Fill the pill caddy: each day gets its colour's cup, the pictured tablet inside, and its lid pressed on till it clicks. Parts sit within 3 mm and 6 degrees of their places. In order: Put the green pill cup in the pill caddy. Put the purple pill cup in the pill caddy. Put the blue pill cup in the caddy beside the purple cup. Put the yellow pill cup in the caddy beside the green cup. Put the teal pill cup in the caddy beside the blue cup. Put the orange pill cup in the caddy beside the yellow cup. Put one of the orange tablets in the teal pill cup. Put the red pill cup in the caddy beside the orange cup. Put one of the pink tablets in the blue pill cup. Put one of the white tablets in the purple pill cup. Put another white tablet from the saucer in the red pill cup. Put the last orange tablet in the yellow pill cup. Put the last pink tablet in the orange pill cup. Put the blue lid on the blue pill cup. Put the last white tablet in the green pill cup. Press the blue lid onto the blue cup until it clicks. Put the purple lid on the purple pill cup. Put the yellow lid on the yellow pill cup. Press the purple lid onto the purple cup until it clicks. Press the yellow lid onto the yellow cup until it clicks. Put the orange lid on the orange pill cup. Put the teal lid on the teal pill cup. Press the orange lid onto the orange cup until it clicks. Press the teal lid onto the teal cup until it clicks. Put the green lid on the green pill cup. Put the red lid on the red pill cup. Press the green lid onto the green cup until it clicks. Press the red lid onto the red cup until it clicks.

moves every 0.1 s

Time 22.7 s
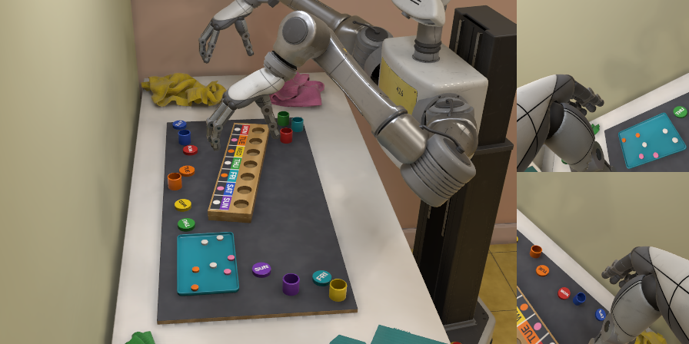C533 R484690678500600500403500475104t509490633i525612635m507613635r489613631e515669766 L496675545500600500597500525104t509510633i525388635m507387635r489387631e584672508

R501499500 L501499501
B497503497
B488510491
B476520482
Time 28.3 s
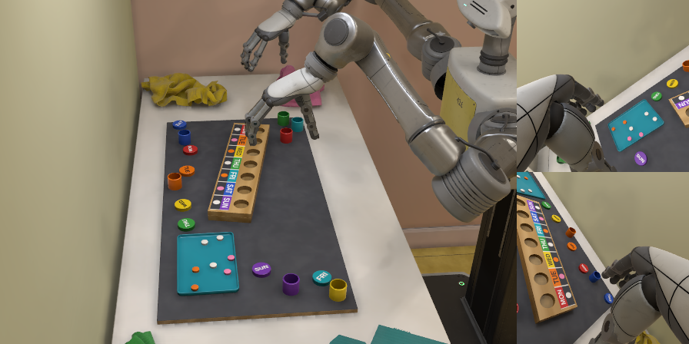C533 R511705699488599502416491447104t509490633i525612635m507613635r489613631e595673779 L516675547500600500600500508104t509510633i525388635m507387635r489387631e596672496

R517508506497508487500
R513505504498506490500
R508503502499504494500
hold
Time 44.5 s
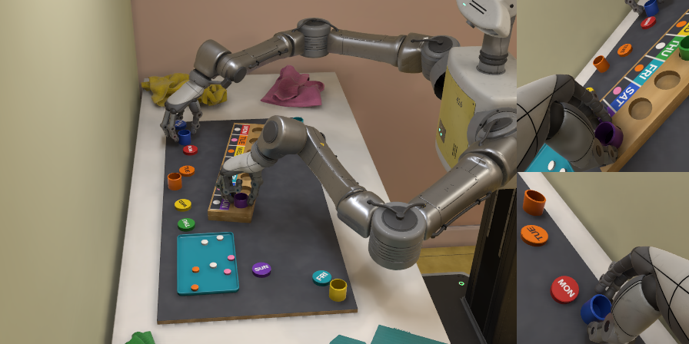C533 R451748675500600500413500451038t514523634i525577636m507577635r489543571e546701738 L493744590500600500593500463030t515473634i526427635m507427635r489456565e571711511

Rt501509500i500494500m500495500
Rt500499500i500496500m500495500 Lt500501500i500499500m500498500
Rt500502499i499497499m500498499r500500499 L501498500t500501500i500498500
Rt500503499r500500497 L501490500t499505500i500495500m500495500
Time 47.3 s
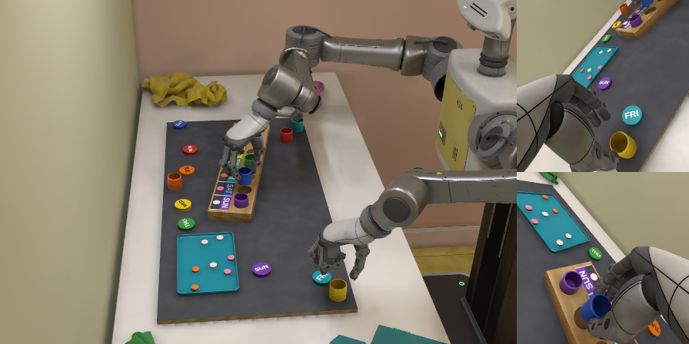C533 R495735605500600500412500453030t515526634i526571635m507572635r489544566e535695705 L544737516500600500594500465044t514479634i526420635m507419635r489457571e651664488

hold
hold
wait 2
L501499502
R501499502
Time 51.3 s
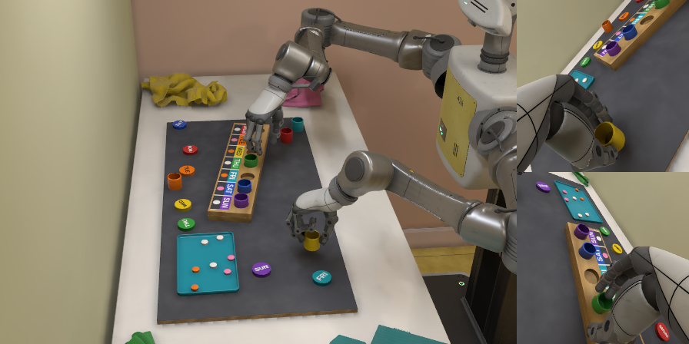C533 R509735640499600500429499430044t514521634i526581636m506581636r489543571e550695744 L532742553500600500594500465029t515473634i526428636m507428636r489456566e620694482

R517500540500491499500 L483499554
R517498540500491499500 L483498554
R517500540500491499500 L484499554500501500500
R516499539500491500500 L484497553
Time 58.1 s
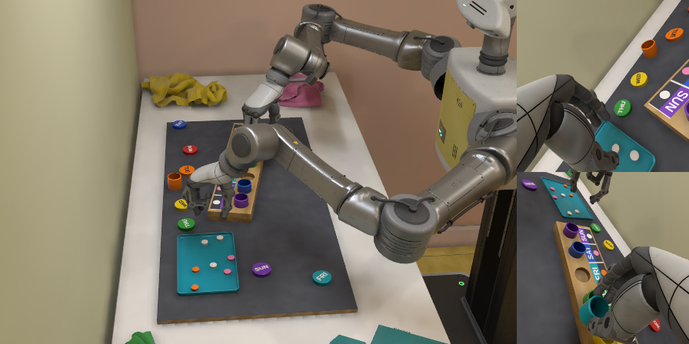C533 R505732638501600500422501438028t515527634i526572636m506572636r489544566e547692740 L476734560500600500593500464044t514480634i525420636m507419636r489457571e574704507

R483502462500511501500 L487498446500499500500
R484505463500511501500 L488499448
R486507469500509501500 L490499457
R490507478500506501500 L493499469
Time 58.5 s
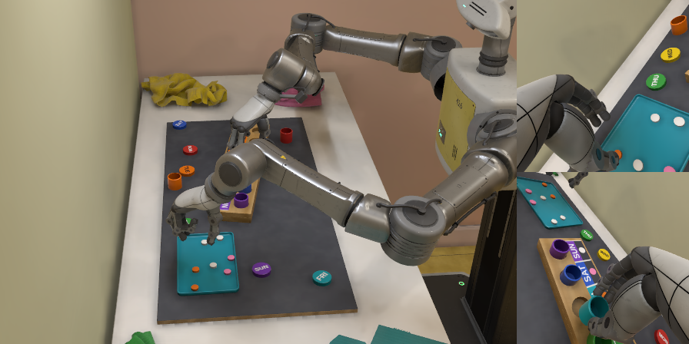C533 R498734623501600501413501450028t515527634i526572636m506572636r489544566e540693723 L470734538501600501594500465044t514480634i525420636m507419636r489457571e576703505

R495504490499503501500 L497498485
hold
hold
R501499502500500500500
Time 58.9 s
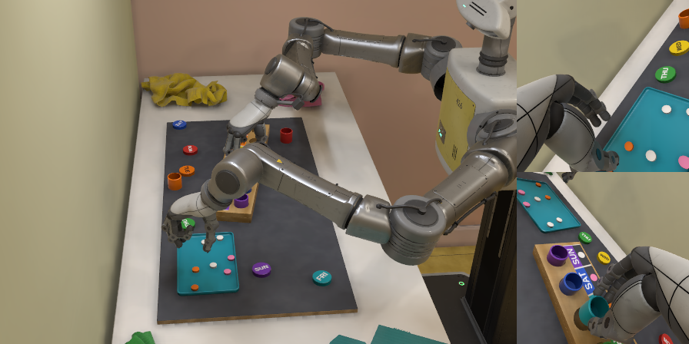C533 R496735620500600500412500452028t515527634i526572636m506572636r489544566e539694720 L469734534500600500594500465044t514480634i525420636m507419636r489457571e576702505

hold
hold
hold
hold
L501498503
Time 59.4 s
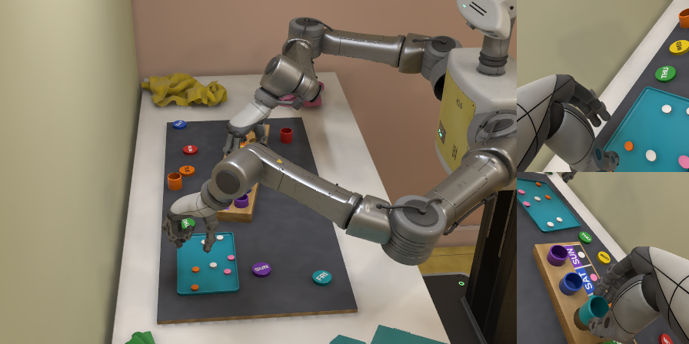C533 R496735620500600500412500452028t515527634i526572636m506572636r489544566e538694720 L469734534500600500594500465044t514480634i525420636m507419636r489457571e576703505

R501499503 L501498504
hold
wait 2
Li500499500
Lt500503501i500495501m500504498
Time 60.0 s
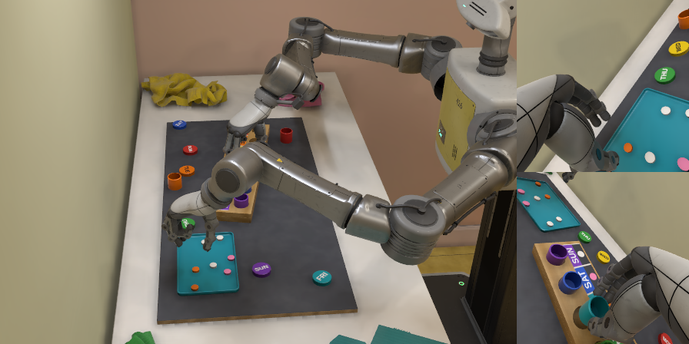C533 R496735620500600500412500452028t515527634i526572636m506572636r489544566e539694720 L469734535500600500594500465044t514480634i525419636m507419636r489457571e576703505

Lt498512502i497485502m499519486
Lt496522500i495479500m499532465
Lt496525498i494476497m500526455
Lt498518497i494483497m501512463
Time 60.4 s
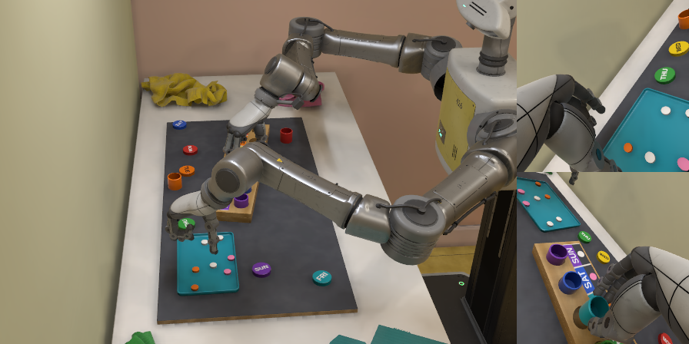C533 R496735620500600500412500452028t515527634i526572636m506572636r489544566e539694720 L469734535500600500594500465061t510501635i521397636m506451600r489457571e576703505

Lm501503484
Lm500501494
Lm500500497
hold
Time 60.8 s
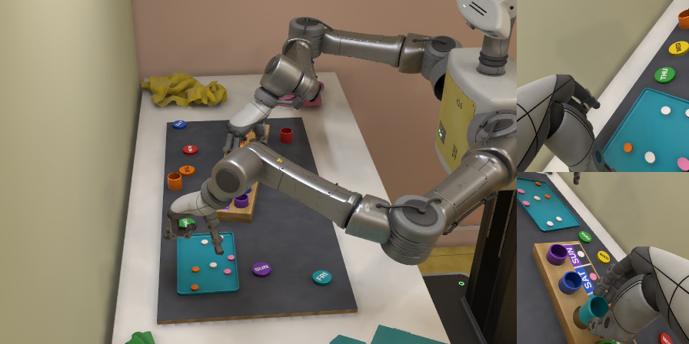C533 R496735620500600500412500452028t515527634i526572636m506572636r489544566e539694720 L469734535500600500594500465073t509510633i517388634m506454582r489457571e576703505

hold
R501505501500500504500 Lt501496501i500506501m500500499
R501510502499500507500 Lt501492501i499509501
R501511502499500506500 Lt502490501i500511501
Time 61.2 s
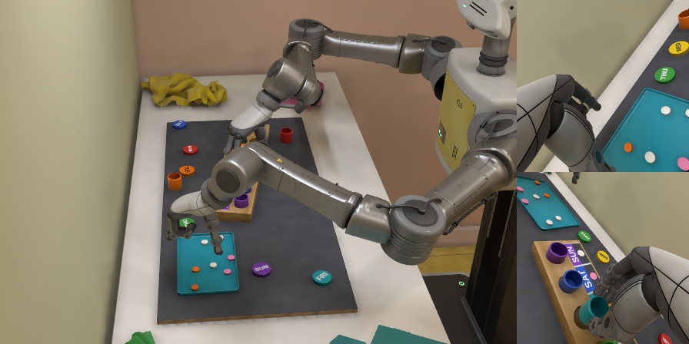C533 R496737620495600500412496452028t515527634i526572636m506572636r489544566e539696721 L469734535500600500594500465066t509506634i516394635m506453580r489457571e576703505

R501508501 Lt502490500i500510500
R502508500 Lt502490499i500510498
R501507500 Lt502490496i500510494
R501507501 Lt502490493i500510491
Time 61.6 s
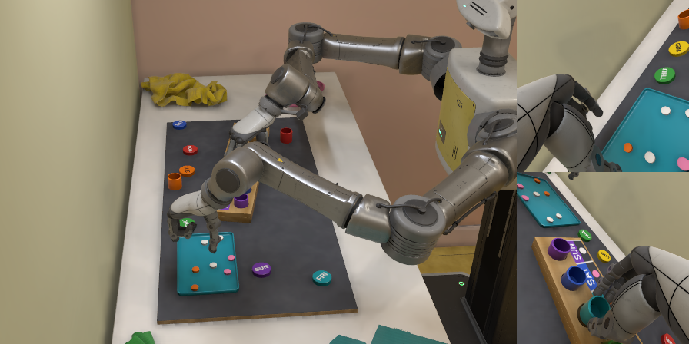C533 R496740620493600499412493452028t515527634i526571636m506571635r489544566e539699721 L469734535500600500594500465045t512492633i516408633m506453580r489457571e576702505

R500508502 Lt502490490i500510490
R500507502 Lt502491492i500510494
Lt502491495i500504497
R499504502 Lt501493499i500504500
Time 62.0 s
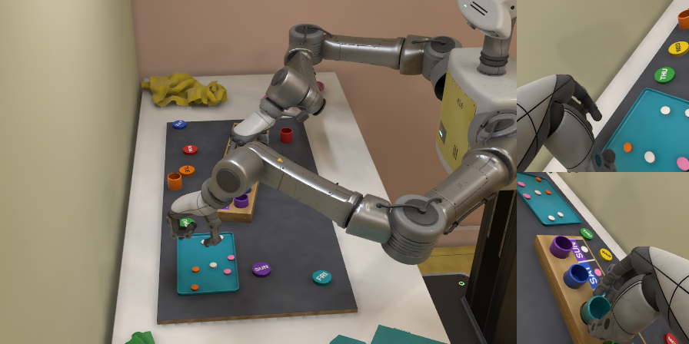C533 R497742620493600499412493452029t514525634i526570636m506570635r489544566e539700721 L469734535500600500594500465027t515479623i517420623m506453580r489457571e576703505

Lt499502503
Li501504499m500500497r500500498
Lt499504499i500502500m501500500r500500501
Lt501498497m500500501r500500501
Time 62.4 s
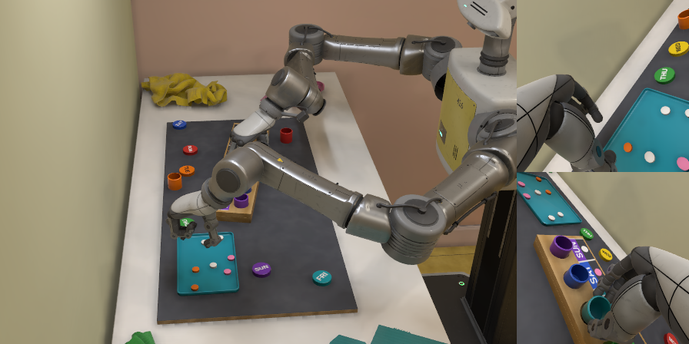C533 R497742620493600499412493452029t514525634i526570636m506570635r489544566e539700721 L469734535500600500594500465027t514481624i517424623m507453579r489457571e576703505

L500500501r500500501
Lt501496499
Lt500499500i500501500
Lt500497500i500503499m500500498r500500498
Lt500499500i500499500m500499500r500500499
R499500502 Li500501500m500500501
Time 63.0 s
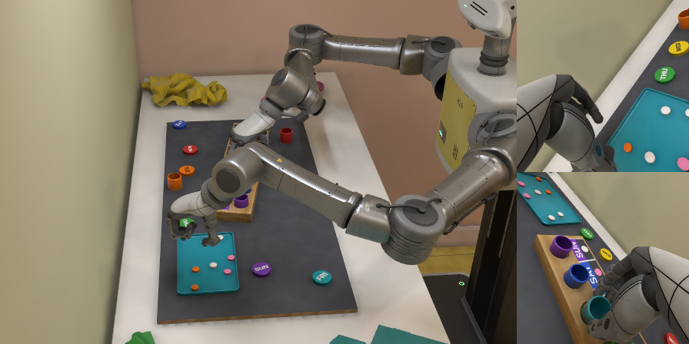C533 R496742620493600499412493452029t514525634i526570636m506570635r489544566e539700721 L469734535500600500594500465021t515477622i517425623m507453579r489457570e576703505

R499494502 Lt500498500i500499500m500500501r500500501
R499486502
R500477501 Li500499500
R502477501e500484498
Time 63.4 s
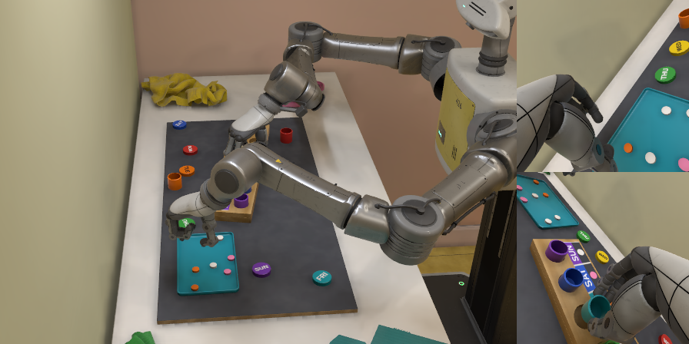C533 R496737620493600499412494452029t515527634i526572636m506572636r489544566e539697721 L469734535500600500594500465020t516475622i517424623m507453580r489457571e576703505

R502487501
R501496501
hold
hold
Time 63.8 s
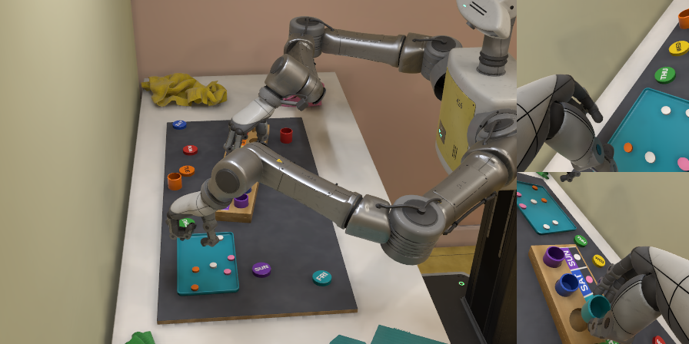C533 R496734620493600499412494452029t515527634i526572636m506572636r489544566e539694721 L469734535500600500594500465020t516475622i517424623m507453580r489457571e576703505

hold
R501503501500500496500
R500507501499500491500
R499509501499500489500
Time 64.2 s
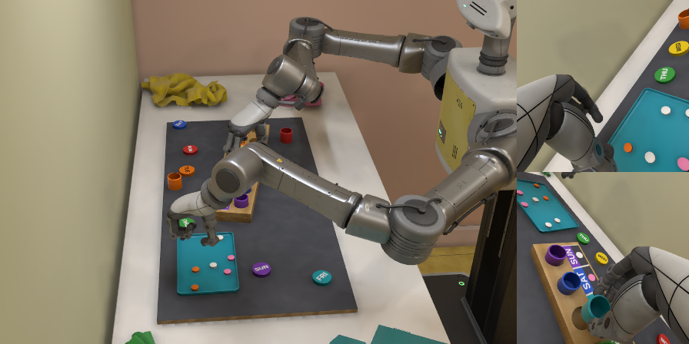C533 R496735620499600499412499452029t515527634i526572636m506572636r489544566e539694721 L469734535500600500594500465020t516475622i517424623m507453580r489457571e576703505

R500509501499500490500
R501508501500500494500
R501507501
R501507501
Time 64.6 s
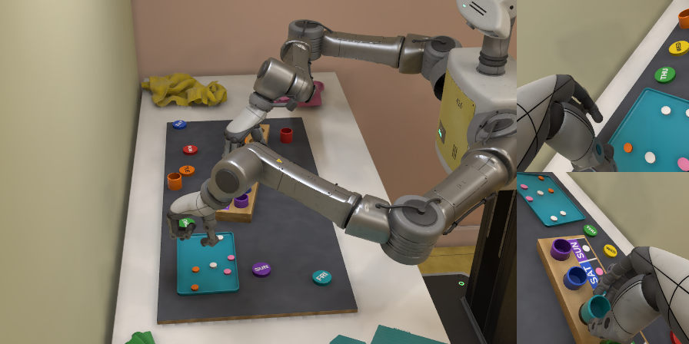C533 R496739620509600499412507452029t515527634i526572636m506572636r489544566e538696720 L469734535500600500594500465020t516475622i517424623m507453580r489457571e576703505

R501507501
R501507501
R501506501
R501504501
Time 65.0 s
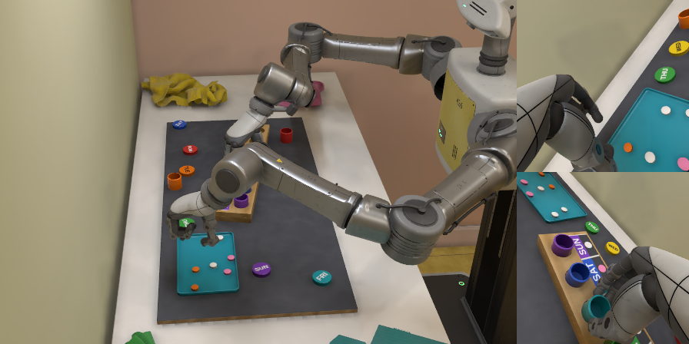C533 R496742620509600499412507453029t515527634i526572636m506572636r489544566e538698720 L469734535500600500594500465020t516475622i517424623m507453580r489457571e576703505

hold
R501499501
hold
hold
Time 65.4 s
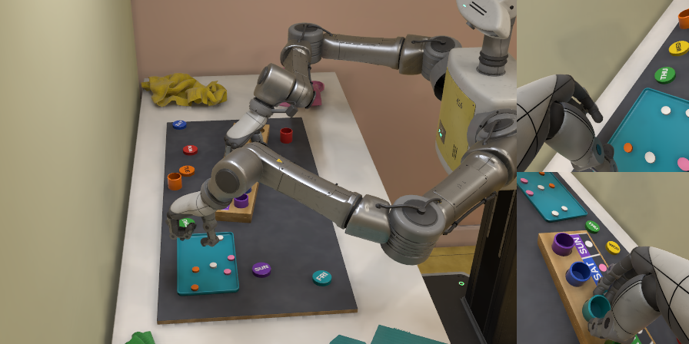C533 R496743620509600499412507453029t515527634i526572636m506572636r489544566e538698720 L469734535500600500594500465020t516475622i517424623m507453580r489457571e576703505

hold
Rt501503499i500499499m500499499 L502509500501500503500
R501500501t500501500i500500501m500499500 L502521500502500506500e509515493
Rt500499500i500501500m500501500 L502527500e508517495
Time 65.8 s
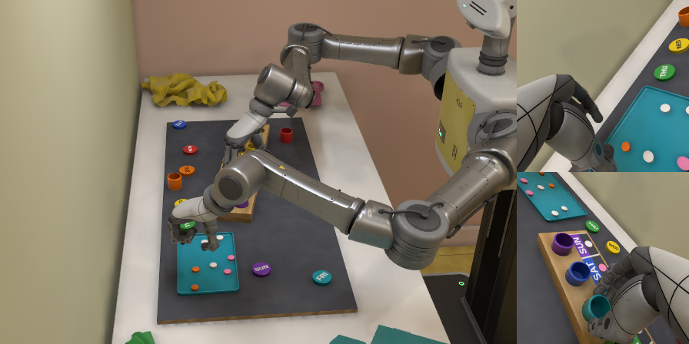C533 R496743620509600499412507453030t515526634i526573636m506572636r489544566e538698720 L469738535497600501594504465020t516475622i517424623m507453580r489457571e578705503

Rt500499500 L501525500e504513499
Rt500499500i500501500m500501500 L501515502
R501498502t500498500i500502500m500502500
R502490501500500505500t499495500i500505500m500505500 L501499501
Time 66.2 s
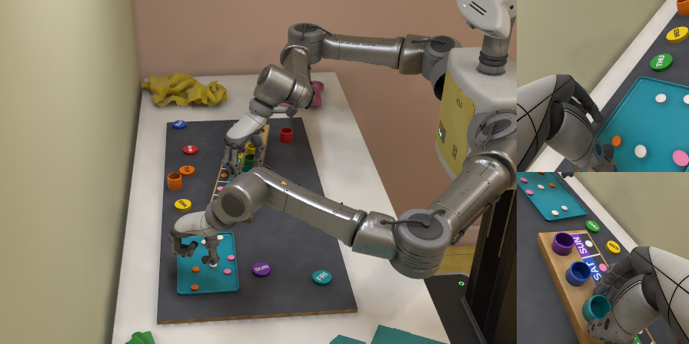C533 R496743620509600499412507453033t514525634i526574636m506574636r489544566e538698720 L469745535495600502594505465020t516475622i517424623m507453580r489457571e580709502

R501482500501500509500t499494500i500508499m500508499r500499503
R491483500501500507500t499496500i499506499m500506499r500499504
R478489500t500499500r500499504 L501498501
R462495499500499500500t500501500
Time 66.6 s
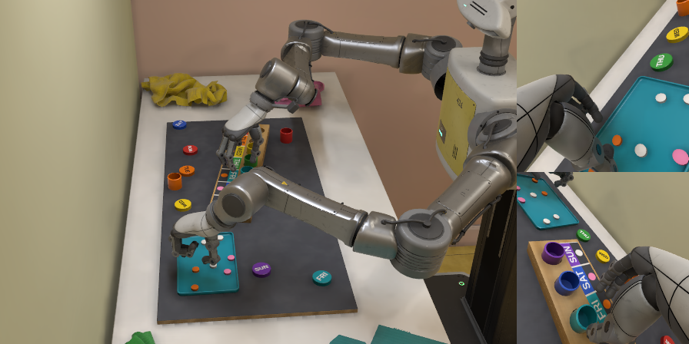C533 R492737620500600500412500453045t513520634i525581635m506581635r489543570e538696719 L469745535495600502594505465020t516475622i517424623m507453580r489457571e580709502

R451498499e495498479
R447499499r500500501e495499477
R446499498500499501500e495500472
R446499498m500499500e495502466
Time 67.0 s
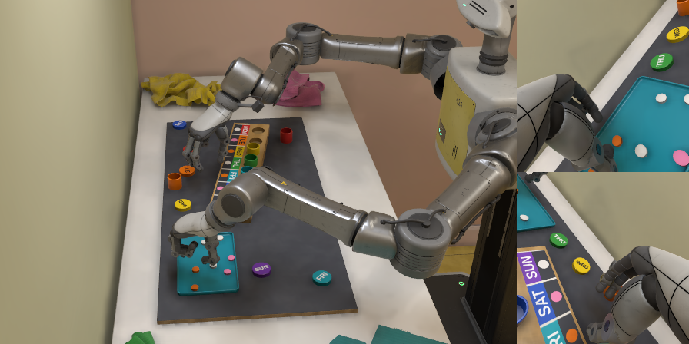C533 R470737619501600501413501451044t514521634i525581635m506581635r489543571e536695709 L469746535495600502594505465020t516475622i517424623m507453580r489457571e580708502

R448498499e496501462
R457499500e498501465
R469499499499500502500
R484498500
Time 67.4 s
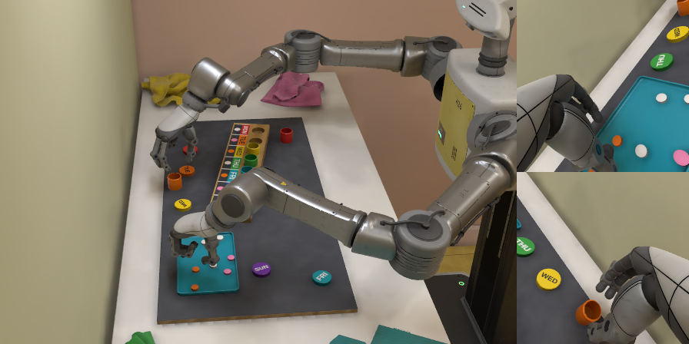C533 R451737618501600500413501451044t514521634i525581635m506581635r489543571e535694696 L469745535495600502594505465020t516475622i517424623m507453580r489457571e580709502

R496499501
hold
R501499501
hold
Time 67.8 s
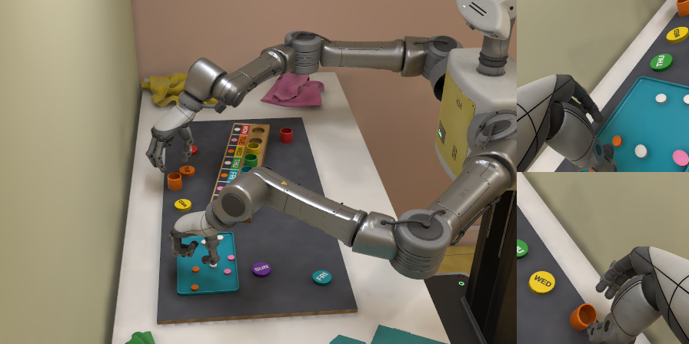C533 R450737618500600500413500451044t514521634i525581635m506581635r489543571e535694695 L469745535495600502594505465020t516475622i517424623m507453580r489457571e580709502

R501501501
R501510501 L501500501
R501520501
R501523501 L501500501
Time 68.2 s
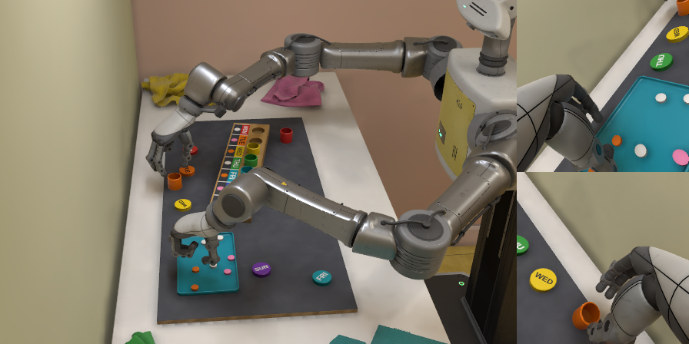C533 R450741618500600500413500451044t514521634i525581635m506581635r489543571e535697695 L469746535495600502594505465020t516475622i517424623m507453580r489457571e580709502

R502519501
R502512501
R502507501
R502503501
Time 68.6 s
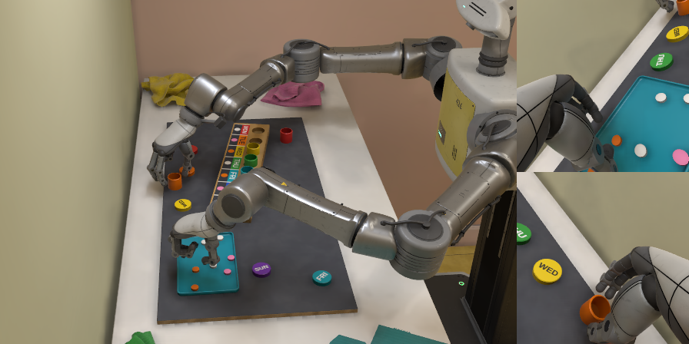C533 R450748618500600500413500451044t514521634i525581635m506581635r489543571e535701695 L469746535495600502594505465020t516475622i517424623m507453580r489457571e580709502

hold
R501499501
hold
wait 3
R502498500 L502498501
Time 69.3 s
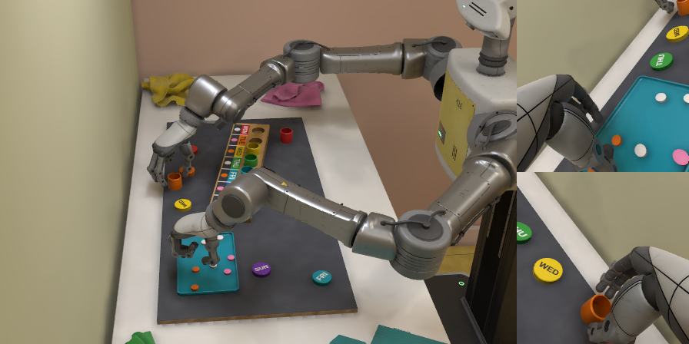C533 R450748618500600500413500451044t514521634i525581635m506581635r489543571e535701695 L469746535495600502594505465020t516475622i517424623m507453580r489457571e580709502

hold
hold
hold
R501500502t500502500i500499500m500499500 L501510502t500498500i500502500
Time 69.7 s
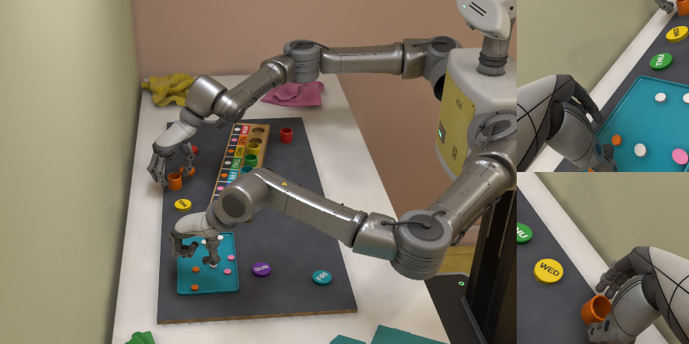C533 R450748618500600500413500451044t514521634i525581635m506580635r489543571e535701695 L469746535495600502594505465020t516475622i517424623m507453580r489457571e580709502

R501501502t501506500i500495500m500495500 L501520502t501495500i501505500
Rt501509500i500492500m500492500 L501520502
Rt501505500i500490500 L501513501t501495500i501505500
Rt501504500i500496500m500495500 L501507502t501495500i500505500
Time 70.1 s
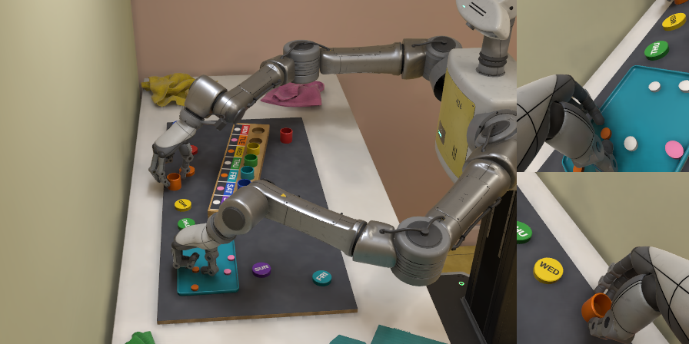C533 R450748618500600500413500451030t515527635i526573636m506573635r489543571e535701695 L469754535495600502594505465012t516469622i518429624m507453580r489457571e580713502

Rt500501500i500501500m501500500 L501503501t501495500i500505500
Rt501507498i500500499m500499499r500501498 L501501501t501496500i500505500
R501498501t501506498i500499499r500500497 L501501501t501496500i501505500
R501492501i500497500m500497500r500500497 Lt501496500i501505500
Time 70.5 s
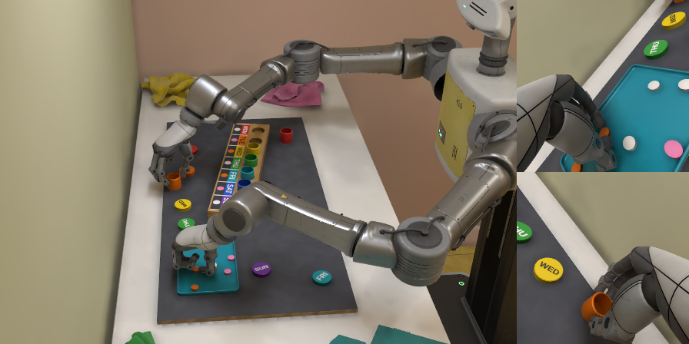C533 R450748618500600500413500451029t515529634i526575635m507574635r489544569e535701695 L469754535495600502594505465004t517464622i519435624m507453580r489457571e580713502

R502484502t500504500i500496500m500497500r500500497 L501501501t500496500i500505500
R508483506 Lt500499500i500501499
R515488513m500497499r500501498e501493520 Lt500498499i500502498m500500497r500500497
R522493522e501495533 L501500501t500497499i500504499
